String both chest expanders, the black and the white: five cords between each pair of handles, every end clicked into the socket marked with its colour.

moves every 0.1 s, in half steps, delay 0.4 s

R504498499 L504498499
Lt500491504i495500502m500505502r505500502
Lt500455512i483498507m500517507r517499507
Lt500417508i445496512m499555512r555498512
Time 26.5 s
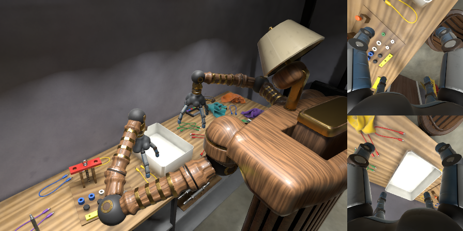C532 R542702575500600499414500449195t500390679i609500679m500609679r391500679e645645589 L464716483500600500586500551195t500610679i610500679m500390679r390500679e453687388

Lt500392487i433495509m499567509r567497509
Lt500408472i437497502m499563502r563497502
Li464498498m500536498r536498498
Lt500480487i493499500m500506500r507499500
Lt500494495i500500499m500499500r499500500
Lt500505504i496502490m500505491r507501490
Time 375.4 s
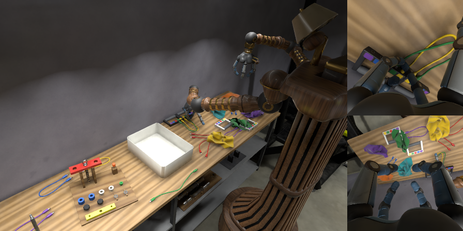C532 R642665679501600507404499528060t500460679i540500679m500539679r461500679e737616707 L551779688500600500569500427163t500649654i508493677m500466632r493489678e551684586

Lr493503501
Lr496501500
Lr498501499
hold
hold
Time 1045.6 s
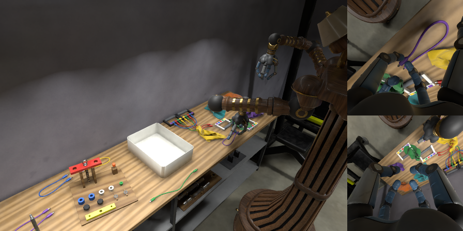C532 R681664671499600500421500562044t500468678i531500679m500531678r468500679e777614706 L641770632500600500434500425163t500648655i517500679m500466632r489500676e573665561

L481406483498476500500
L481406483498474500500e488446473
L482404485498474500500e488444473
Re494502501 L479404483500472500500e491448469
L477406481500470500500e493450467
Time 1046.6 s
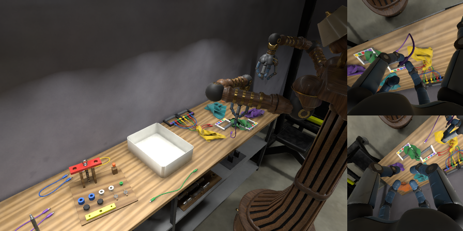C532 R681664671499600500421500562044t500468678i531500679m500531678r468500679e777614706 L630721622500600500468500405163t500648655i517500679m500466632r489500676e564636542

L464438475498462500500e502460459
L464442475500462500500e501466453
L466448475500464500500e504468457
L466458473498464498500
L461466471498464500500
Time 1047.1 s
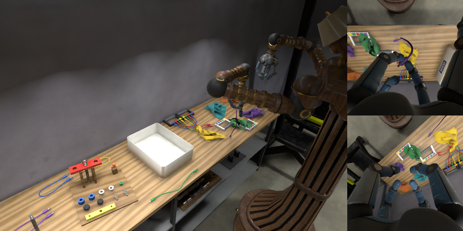C532 R681664671499600500421500562044t500468678i531500679m500531678r468500679e777614706 L620700615500600500502500400163t500648655i517500679m500466632r489500676e563624528

L459478470500464500500
L461488469500464500500
L459494470500464500500e506488457
L461498469500464500500
L468498472498470500500
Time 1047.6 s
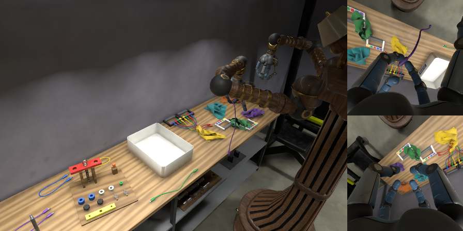C532 R681664671499600500421500562044t500468678i531500679m500531678r468500679e777614706 L609687608500600500540500408163t500648655i517500679m500466632r489500676e565615512

L477498479498478502500
L488500490
L497500496500498500500
L502498498
hold
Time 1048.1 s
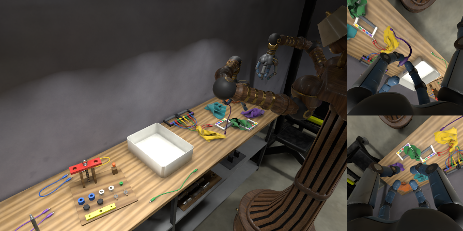C532 R681664671499600500421500562044t500468678i531500679m500531678r468500679e777614706 L599686600501600500566499425163t500648655i517500679m500466632r489500676e566612502

hold
hold
hold
hold
hold
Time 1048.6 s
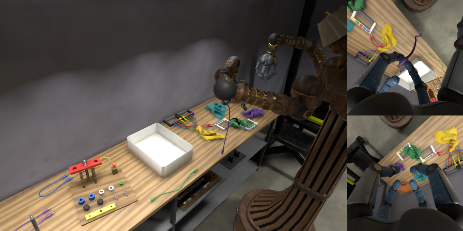C532 R681664671500600500421500562044t500468678i531500679m500531678r468500679e777614706 L597686599500600499569499428163t500648655i517500679m500466632r489500676e566612500

L504498499
hold
hold
hold
hold
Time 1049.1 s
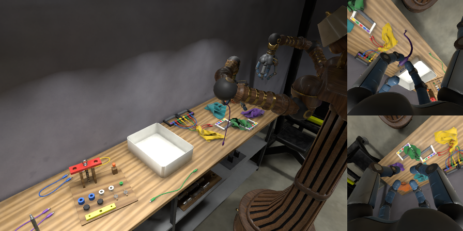C532 R681664671500600500421500562044t500468678i531500679m500531678r468500679e777614706 L597686599500600499569499428163t500648655i517500679m500466632r489500676e566612500

B502502500
L502500500 B509508500
B520516500
B529523500
B535529500
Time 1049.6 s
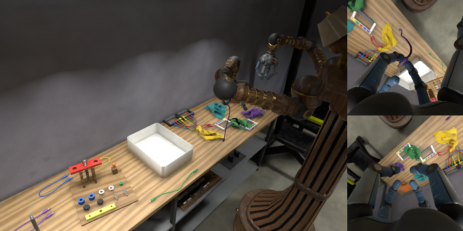C532 R681664671500600500421500562044t500468678i531500679m500531678r468500679e777614706 L598686599500600499569499428163t500648655i517500679m500466632r489500676e566612500

B538531500
B536528500
B529523500
L514492496 B519516500
B509507500
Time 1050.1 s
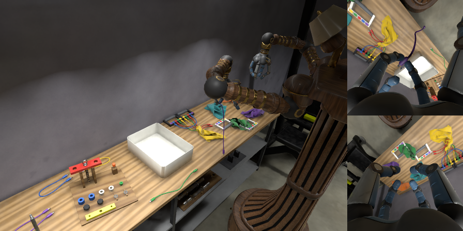C532 R666665673499600500421500562044t500468678i531500679m500531678r468500679e761614708 L583686602500600499569499428163t500648655i517500679m500466632r489500676e551613503

hold
hold
hold
hold
hold
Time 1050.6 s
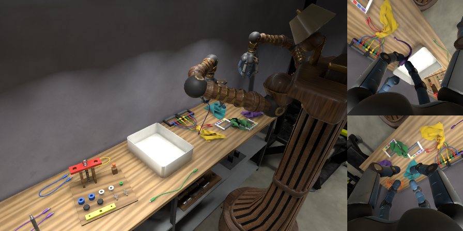C532 R647664674500600500421500562044t500468678i531500679m500531678r468500679e745614710 L564686603501600499569499428163t500648655i517500679m500466632r489500676e534612504

hold
hold
hold
hold
hold
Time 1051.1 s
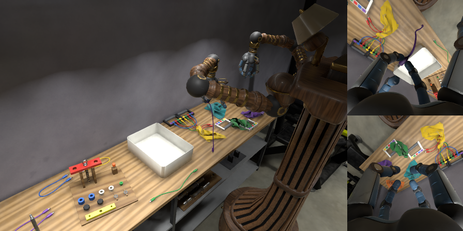C532 R648664675500600500421500562044t500468678i531500679m500531678r468500679e745614710 L565686604500600499569499428163t500648655i517500679m500466632r489500676e534612505

hold
hold
L497510505
L492522511500498500500
L481542523500496500500
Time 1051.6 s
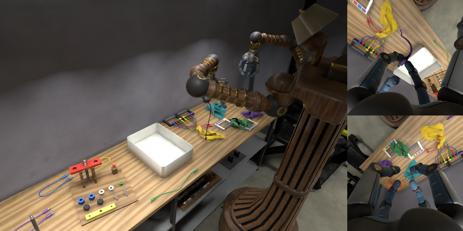C532 R649664675499600500421500562044t500468678i531500679m500531678r468500679e745614710 L565686604500600499569500428163t500648655i517500679m500466632r489500676e534612505

L473558534500494500500
L468570541502492502500e487540538
L466574543502492502500e490540542
L466574543502492502500e490546542
L466574545502492502500e493546548
